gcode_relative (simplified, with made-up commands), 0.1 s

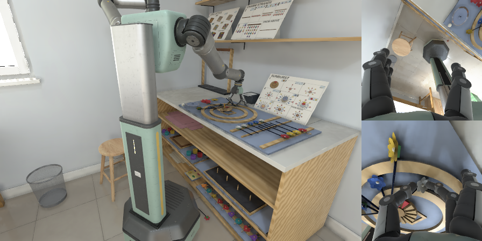R 696 -264 839, -2 5 -100, 35 -94 -6, 19, tips 0 -20 143, 23 85 142, 0 16 145, -23 92 138. L 411 330 1265, 0 0 -100, 0 -100 0, 126, tips 0 76 145, 23 -74 147, 0 -74 147, -23 -74 147. Base. Camera -782 -694 1308, 77 50 -38, 54 -84 -2

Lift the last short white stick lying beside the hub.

T1 G91 G1 X-0.1 Y-0.3 Z1.2 A0.0 B0.0 C0.0 S17.7
T1 M100 (index) 0.0 1.0 -0.5
